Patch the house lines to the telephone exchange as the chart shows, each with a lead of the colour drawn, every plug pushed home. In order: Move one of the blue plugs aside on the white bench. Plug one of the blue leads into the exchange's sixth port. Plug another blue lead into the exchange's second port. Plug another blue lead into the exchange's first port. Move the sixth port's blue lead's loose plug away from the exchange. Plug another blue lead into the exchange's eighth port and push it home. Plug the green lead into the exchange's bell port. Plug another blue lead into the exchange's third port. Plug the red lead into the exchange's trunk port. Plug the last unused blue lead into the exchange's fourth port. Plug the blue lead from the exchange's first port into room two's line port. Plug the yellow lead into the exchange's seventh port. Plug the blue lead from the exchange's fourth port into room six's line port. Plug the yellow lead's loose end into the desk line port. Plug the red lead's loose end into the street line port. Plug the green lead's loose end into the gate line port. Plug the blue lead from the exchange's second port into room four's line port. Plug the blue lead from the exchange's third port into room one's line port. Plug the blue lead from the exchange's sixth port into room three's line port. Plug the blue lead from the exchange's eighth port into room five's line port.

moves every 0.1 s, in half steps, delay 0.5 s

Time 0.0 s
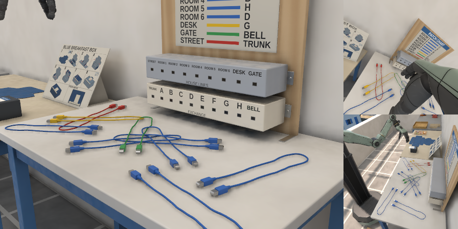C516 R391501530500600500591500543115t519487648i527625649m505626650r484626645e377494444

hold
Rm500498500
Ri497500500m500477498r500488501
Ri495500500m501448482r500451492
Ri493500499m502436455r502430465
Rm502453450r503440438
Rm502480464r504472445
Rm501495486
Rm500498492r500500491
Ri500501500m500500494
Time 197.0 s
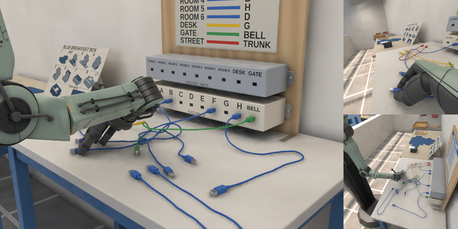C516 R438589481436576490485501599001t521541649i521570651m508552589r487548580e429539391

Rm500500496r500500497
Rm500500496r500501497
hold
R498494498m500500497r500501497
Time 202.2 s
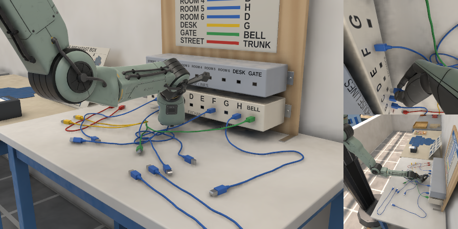C516 R500576540492507599499600493001t520541649i522569651m508554577r487551568e448529417

R504498498489498511500
R508498503491498509500t500508498i501491497
R509498507i501492497
R507500509
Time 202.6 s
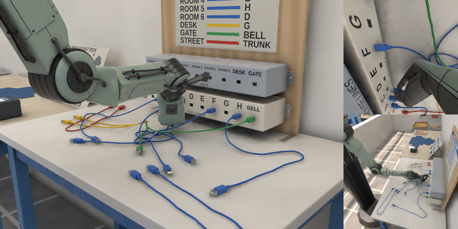C516 R500576540492507599499600493001t520541649i522569651m508554577r487551568e448529417

R507500509t501508498
R507498509
R509498507
hold
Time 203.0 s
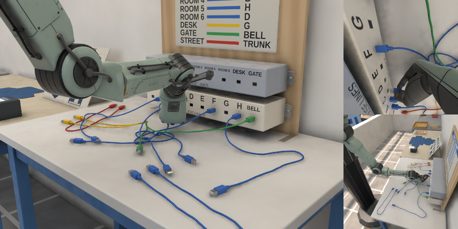C516 R501576540491512599493599487001t519541649i522569650m508554577r487551568e451527420

Rt502509497i502490497
Rt502510497i502488497m500500499r500501499
R502500504t502512497i502487496
Rt503516495i503482494
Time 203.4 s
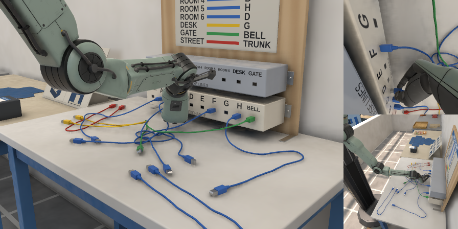C516 R503576542491512599493599487001t519542649i522569650m508554577r487551568e453526422

R504498504t504528489i505471487m500499501r500499501
R505496507498500502500t506538482i508461479
R505496509498502504500i507461479
R505494511498502504500m500501499r500501499
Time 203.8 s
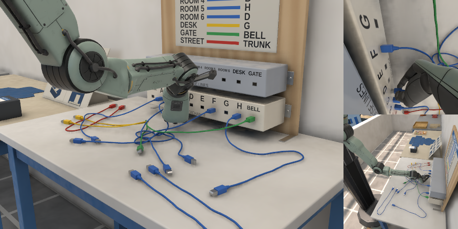C516 R503576542491512599493599487000t518542648i522569651m508554576r487552568e453525422

R507494511498500502500
R509494513498500502500i508460479
R510492517498500502500
R514492520498500502500
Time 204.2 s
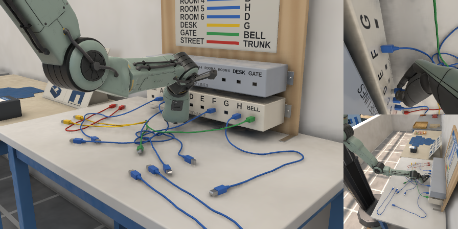C516 R503576542491514599492599486000t517544648i522569651m508553577r487551569e454525423

R516490524498500502500
R515490526498502502500
R515490526
R513488528
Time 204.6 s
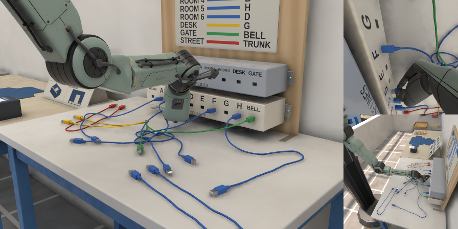C516 R504576542490516598489598483000t516545647i521569651m508554576r487552567e455523425

R506494521505500494500
R501500514509500491500
R501500512
R503496512504502496500
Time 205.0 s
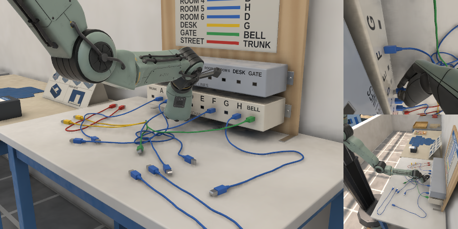C516 R505576543490518598487597480000t511549645i521571651m508554576r487552567e458521427

hold
R503494514
hold
R503494512t509522491i505469486
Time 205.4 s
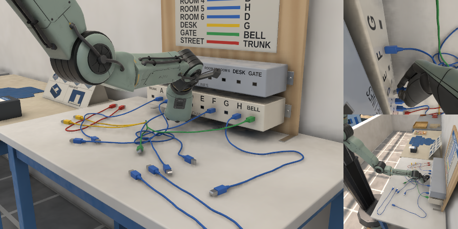C516 R505577543490516598490598483000t511549645i522571651m508554576r487552567e457522426

R501496508t503507498i501491497
R500498504t500499500i499500500
R500500502500498500500i499501500
Rt501499500
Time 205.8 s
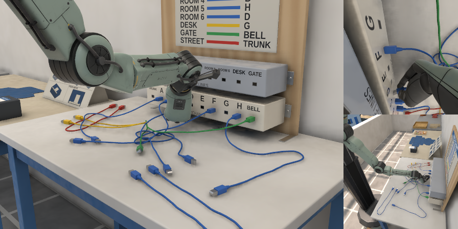C516 R505577543491515598490598484000t511550645i522571651m508554576r487552567e456523425

R500500500500500500500t501499500i500500499
R500500498t501497500i499502499
Rt505491502i499506499m500500502r500498504
R498502498t508485503i499509499m500498508r500499506
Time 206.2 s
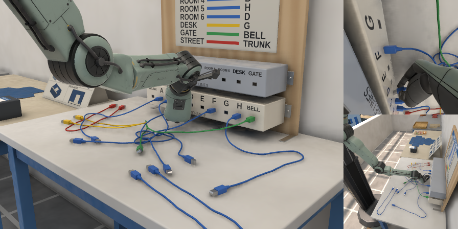C516 R505577543491515598491598484000t510548645i521573652m508554576r487552567e456523425

R494502495504500498500t507488502i499505499m500499505r500499506
R490500495506500499500t505495502i500501500m500499508r500499507
R488500495508502499500t502500501i500498500m500501505
R486500497508502497500r500498505
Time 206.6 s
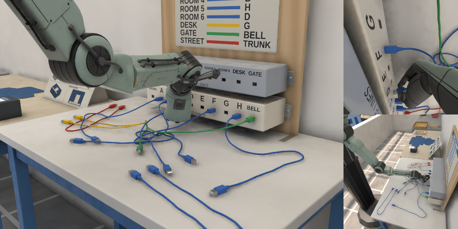C516 R505577543490515598490598484002t511544646i521576651m508554576r487551568e456523425

R486500497508500497500m500500503
R488500497508500497500m500500502
R490502495508500499500m500500502
R490500495508500499500m500500502
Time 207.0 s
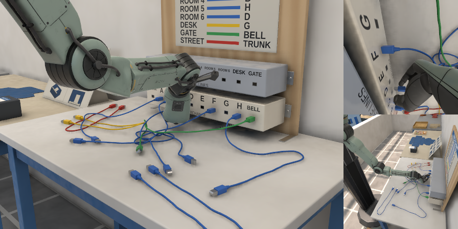C516 R504576542491512599491599487015t518533648i520581650m508553584r487550576e455524423

hold
hold
hold
hold
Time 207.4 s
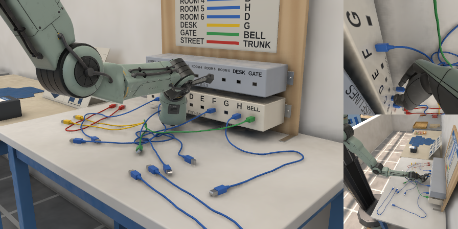C516 R501576541491506599493600493014t519534649i521580650m508553588r487548580e451527420

R500500500
hold
hold
hold
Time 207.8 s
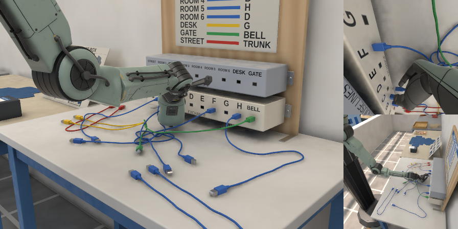C516 R500576541491503600493600496013t519534649i521580650m508553590r487548580e450528418

hold
R499482492t501503500i500497500
R497462486t501508498i501492498m500500499r500500499
R496450481t501501500i500499500m500499500r500501500
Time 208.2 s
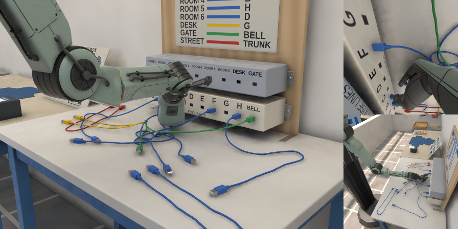C516 R500576541491503600493600496013t519534649i521580650m508553590r487548580e450528418

R494446479500498496500t500503499i500497499
R490448479499490490500t501512497i502488497m500500497r500500498
R484452480498482484500t500501500i500499500m499500500r500499500
R475456485497474474500t501508498i501493498m500500498r500500498
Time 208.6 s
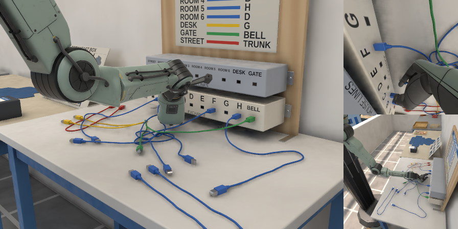C516 R500574540491503600493600496011t519535649i521578650m508553590r487548580e449529418

R465462486496464463500t499491502i498508502m500500502r500500502
R457462486497454455500i499506502
R453462485497448449500t499492502
R453464485499446448500
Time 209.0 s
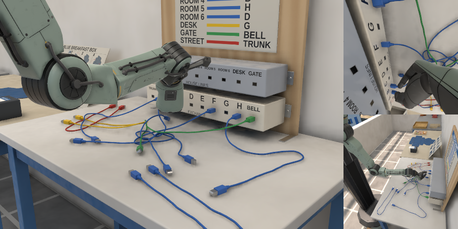C516 R498562535487505599499600495000t520544647i522568648m508552588r487549578e447531413

R453466487501446448500
R453470487505446450500
R455474487507446450500
R457480488507448450500
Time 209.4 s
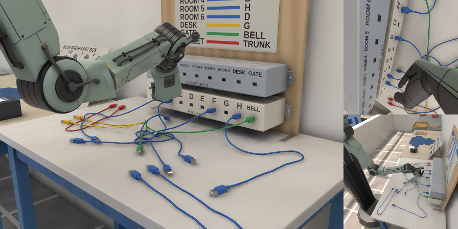C516 R489554531462516591530595496007t519538648i521574650m508552589r487548580e445532412

R461486486507448450500
R467494487509448449500
R471500489509448449500
R475504489511448449500
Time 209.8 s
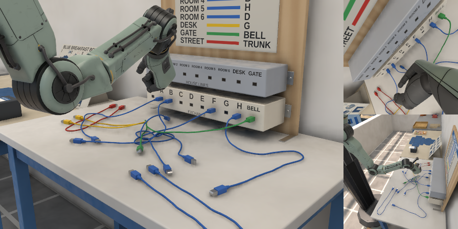C516 R476547526437537568565573521009t519536649i521575650m508552590r487548580e443533411

R479506490513448451500
R483508490511448451500
R489510491509446451500
R494514495509448449500
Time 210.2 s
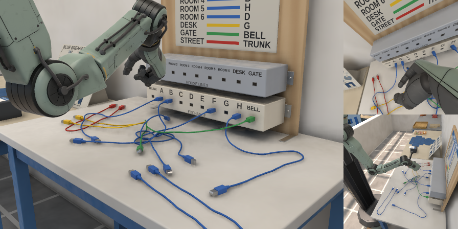C516 R468547522433560545573542554009t519536649i521575650m508552590r487548580e440533410

R498516498507450448500
R504520500505448448500
R510522505505448448500
R513526507507448450500
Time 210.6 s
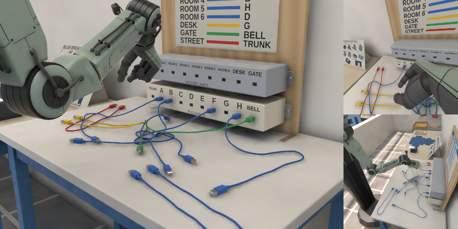C516 R465549519444578528559514580009t519536649i521575650m508552590r487548580e439534409

R515530510507446450500
R519534512507448450500
R521536514509450453500
R521538514511452453500
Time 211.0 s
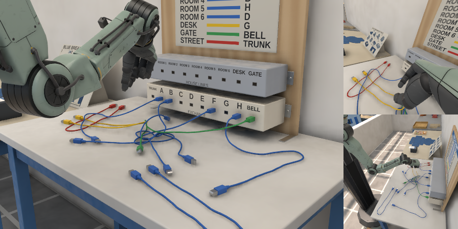C516 R467554519474595515518490598009t519536649i521575650m508552590r487548580e439533411

R523538512513454453500
R523540512515456455500
R525540513516460457500
R523534510518466464500
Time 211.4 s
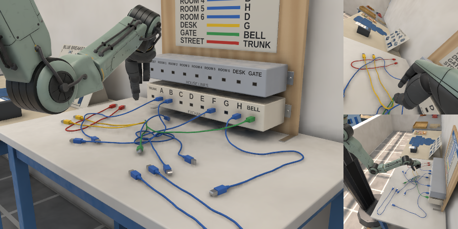C516 R472561521501599516479485597009t519536649i521575650m508552590r487548580e440533413

R517526506515476473500
R512516503510486485500
hold
hold
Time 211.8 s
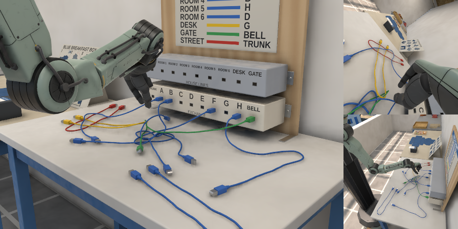C516 R479570526529590533439490579009t519536649i521575650m508553590r487548580e440533413

hold
R500502500t500501500i500499500
R504514498500496500500t500504500i500496500
R510524497500492500500t501505499i501496499m500500499r500500499
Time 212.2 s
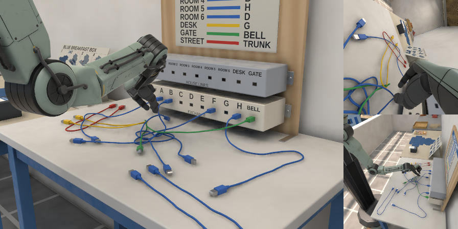C516 R482574527535582544429493570009t519536649i521575650m508553590r487548580e440533411

R512528497500492500500t500501500i500498500m499500500
R510528497500492500500t500501500i500499500
R504518498t500503499i500496499m500500499r500500499
Rt500500501i500499500m501500500r500500501
Rt500500501i500501500r500500501
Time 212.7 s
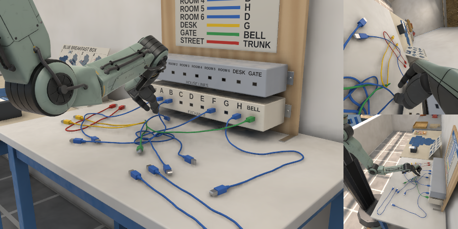C516 R482575527535582544428493569007t519537649i521574650m508552590r487548580e440533412

Rt500499501m500500501
Rt500502500i500499501
Rt500506499i500496500
Rt500507500i501495500
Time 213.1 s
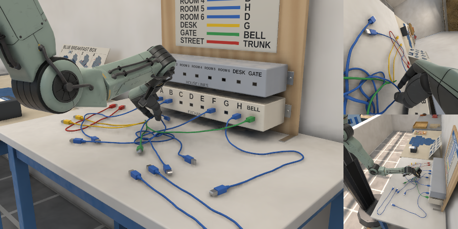C516 R484581527532582546425493565001t520541648i522570650m508553589r487548579e442532413

Ri501493500
Rt500504500
Rt500506500i501494499
Rt500507499i501493498
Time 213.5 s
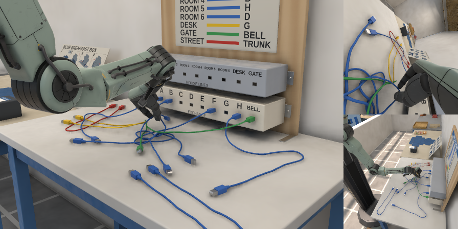C516 R484581527533582546425493565002t520541649i521571651m508553590r487548580e442532413

Rt500508499i501493498
Rt500506498i501493498r500500499
Rt500509497i501489497m500500497r500500497
Rt501513495i503485495m500499496r500500496
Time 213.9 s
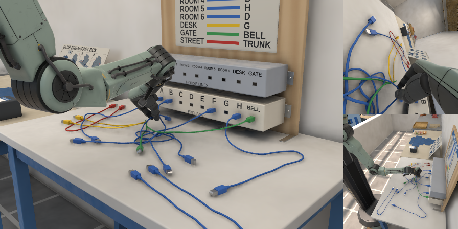C516 R484581527533582546425493565000t520546649i522566651m508553590r487548580e442532413

hold
Rm500500496r500500496
Ri501487496m500500496
Rm500500496r500500497
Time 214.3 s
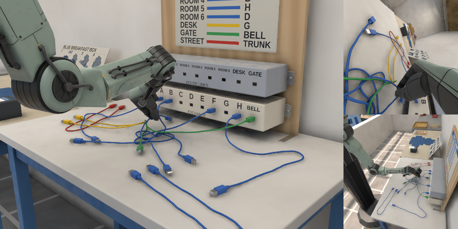C516 R484581527533582546425493565000t520548650i522566651m508553590r487548580e442532413

Rm500500496r500501497
Rm500500496r500501497
R502498498m500500496r500501497
R503484494m500501497r500501497
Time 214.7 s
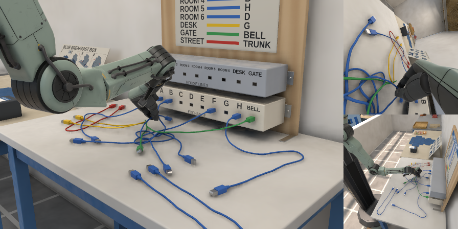C516 R484581527533582546425493565000t521548649i524564651m508552585r487548575e442532413

R505470488
R510468481500504500500m500502498r500501498
R517472476500510500500r500502499
R521482474498516500500
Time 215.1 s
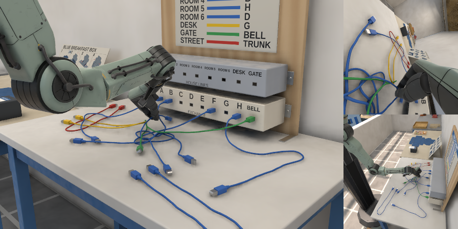C516 R484581527533582546425493565000t520548649i522563651m508552580r487549571e442532413

R523494476500518498500
R523502476500518498500
R522504478500516500500
R520514480500516500500
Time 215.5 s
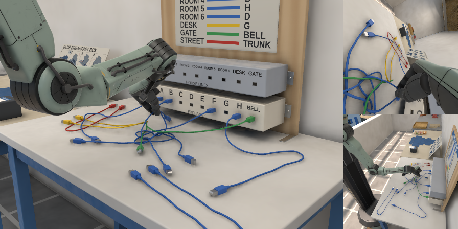C516 R486575524534582546426493567000t520548649i522563651m508554576r487551568e442533410

R516528484500514500500
R509534491500510500500
R500532498
R496520502
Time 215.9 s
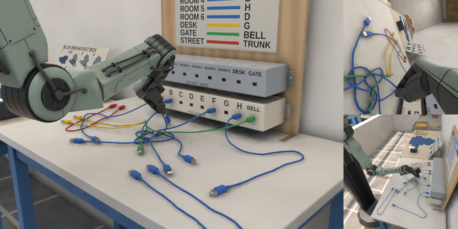C516 R491573518540582541436493576000t520548649i522563651m508554576r487552568e440535406

R498506500
hold
hold
hold
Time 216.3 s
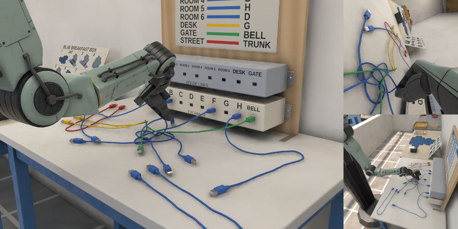C516 R494578515543582537442493581000t520548649i522563651m508554576r487552568e438536404

hold
hold
hold
Rt501512496i502489496r500499500
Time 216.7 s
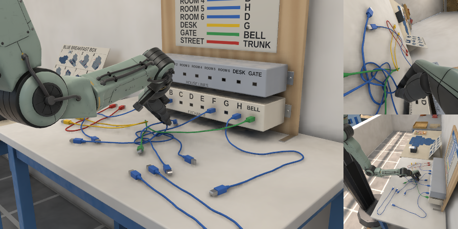C516 R494581515543582537443493582000t520548649i522563651m508554576r487552568e438536403

Rt500504498i500497499m500499504r500498503
Rt500491499i499509500m500498509r500497508
Rt500485500i498517500m500499508r500499509
Rt500484500i498518499m500499509r500499507
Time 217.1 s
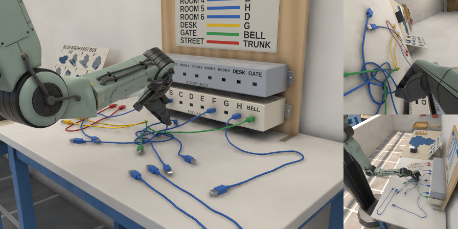C516 R494581515543582537443493582000t520548649i522563651m508554576r487552568e438536403

Rt500490500i499511499m500500506r500499505
Rt500497500i500503500
hold
Ri500499500m500500501
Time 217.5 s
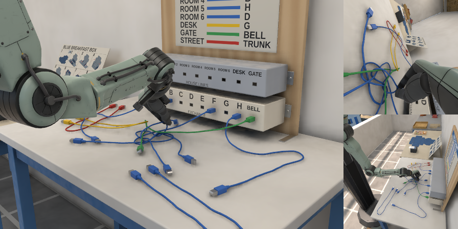C516 R494581515543582537443493582000t519546649i522565651m508553580r487550571e438536403

R500502500
R500498500
R500482500
R498468498
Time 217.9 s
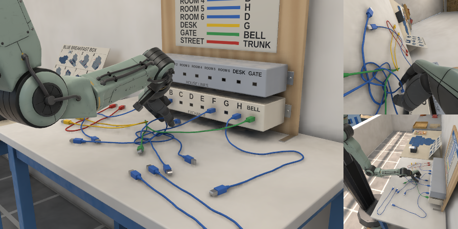C516 R494581515543582537443493582016t519532649i520581650m508552589r487548579e438536403

R496458496
R496456496
R498460498
R498470500
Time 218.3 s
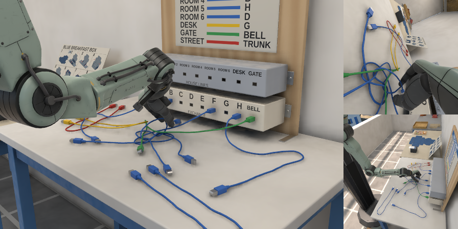C516 R494581515543582537443493582015t520532649i521581650m508552590r487548579e438536403

R498484500
hold
hold
hold
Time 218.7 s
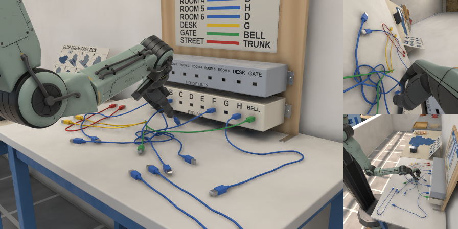C516 R493572515543582537443493582015t520532649i521581650m508552590r487548579e438536403

hold
hold
R510510515504506504500
R521522530507512511500
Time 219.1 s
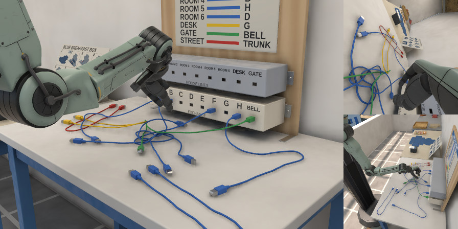C516 R493568514543582537443493582015t520532649i521581650m508552590r487548579e438536404

R529534545512518517500
R535540554516522520500
R531536545516518518500
R523526533513514511500
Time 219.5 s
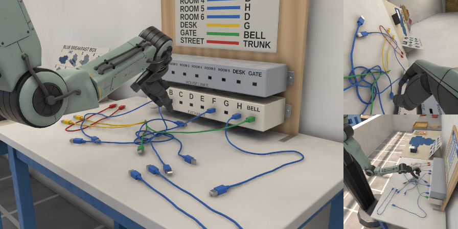C516 R493568514543582537443493582015t520532649i521581650m508552590r487548579e438536404

R510512515508508505500
R502502504
R500500500502500500500
hold
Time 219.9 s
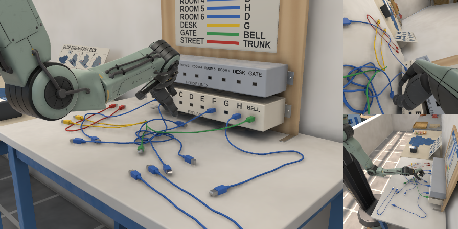C516 R499576525537584539457478588015t520532649i521581650m508552590r487548579e443533410

hold
R504510504498500498500
R507522511496500498500
R509526513
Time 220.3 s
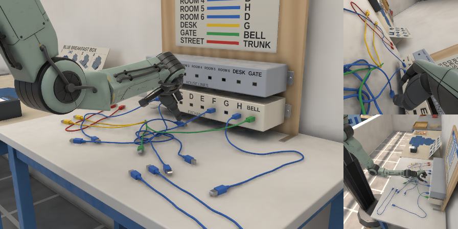C516 R501579528535584541462473588015t520532649i521580650m508552590r487548579e444532411

R509526513498498498500
R511524511
R511520509500500500500
R506512505
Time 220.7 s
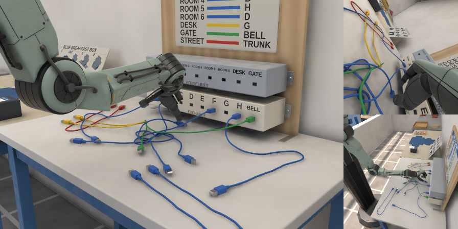C516 R502580529536584541462473588015t520532649i521580650m508552590r487548579e445532412

hold
hold
Rt501504500i500497500
R500502500t501505500i500496500
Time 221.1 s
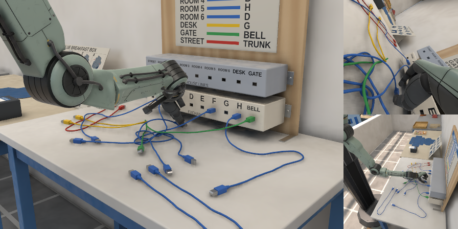C516 R504586532536584540461475589015t520532649i521580650m508552590r487548579e448529417

Rt501506500i500496500
Rt500505500i500496500
Rt500505500i500496500
Rt500505500i500495500
Rt500505500i500495500
